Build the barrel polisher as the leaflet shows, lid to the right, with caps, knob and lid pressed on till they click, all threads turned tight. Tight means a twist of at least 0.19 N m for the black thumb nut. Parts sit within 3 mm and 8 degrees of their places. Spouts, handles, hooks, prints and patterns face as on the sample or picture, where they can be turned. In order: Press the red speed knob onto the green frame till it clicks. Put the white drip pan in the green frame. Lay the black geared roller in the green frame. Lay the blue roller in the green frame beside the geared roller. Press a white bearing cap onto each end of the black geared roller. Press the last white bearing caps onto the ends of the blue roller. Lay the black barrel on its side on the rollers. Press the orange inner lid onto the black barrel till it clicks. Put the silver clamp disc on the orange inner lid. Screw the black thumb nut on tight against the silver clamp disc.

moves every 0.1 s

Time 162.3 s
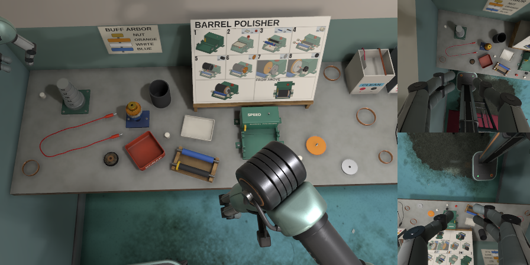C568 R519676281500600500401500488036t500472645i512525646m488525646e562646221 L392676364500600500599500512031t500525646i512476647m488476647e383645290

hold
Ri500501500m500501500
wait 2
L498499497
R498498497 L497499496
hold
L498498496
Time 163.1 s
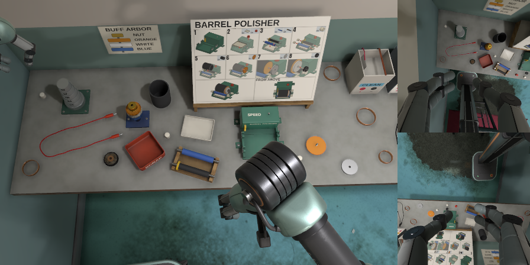C568 R519676281500600500401500488039t500472645i512527646m488527646e562645220 L392676364500600500599500512031t500525646i512476647m488476647e383643289

hold
R499499498
hold
L499500498
L499501498500502500500
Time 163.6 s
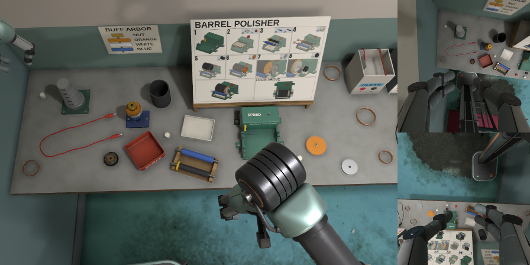C568 R519676281500600500401500488039t500472645i512527646m488527646e562646220 L392676364500600500599500512031t500525646i512476647m488476647e382643289

L500502499501504499500
L501503501501506499500
L501504503501508499500
L501506505502511498500
L502507506503513498500
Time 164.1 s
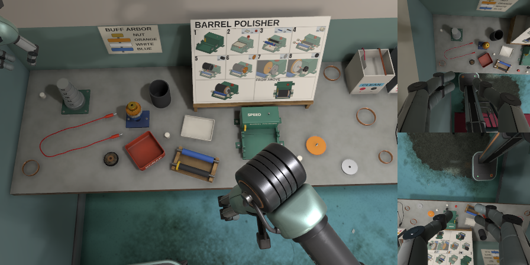C568 R519676281500600500401500488039t500472645i512527646m488527646e562646220 L393678366502600502600498498031t500525646i512476647m488476647e382648291

L503508506503515498500e500513506
L504510506504517498500e500522510
Re499499500 L503512507504519498500e499523509
L503512508504521498500e499522507
Re501500502 L504513508505522498500e499523508
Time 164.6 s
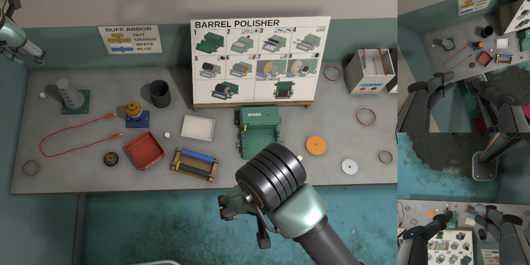C568 R519676281500600500401500488039t500472645i512527646m488527646e562646220 L395684372507600507594496465031t500525646i512476647m488476647e382658295

R499500499 L505516508506524498500
L505516507507525498500
L504515505508526499500
L504517504508527499500
L504519504509528499500
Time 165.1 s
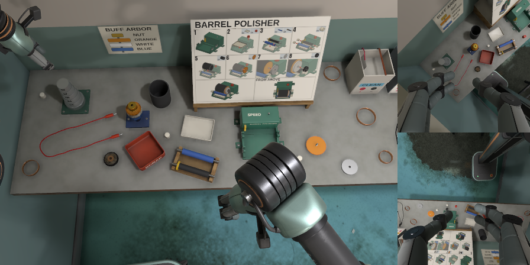C568 R519676281500600500401500488039t500472645i512527646m488527646e562646220 L399692376514598514570500429031t500525646i512476647m488476647e382674298

L502522503509528500500
L496530501508527503500
L487540499506525505500
L480550497504523507500
L476552495503521508500
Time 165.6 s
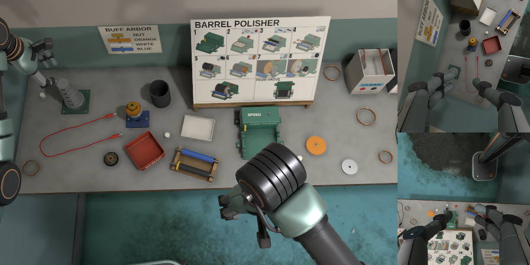C568 R519676281500600500401500488039t500472645i512527646m488527646e562646220 L395713378517597519523515404031t500525646i512476647m488476647e381695297

L473549492504517508500
L471546489504513508500
L471541486504511508500
L471540483504511509500
L473536481504510509500
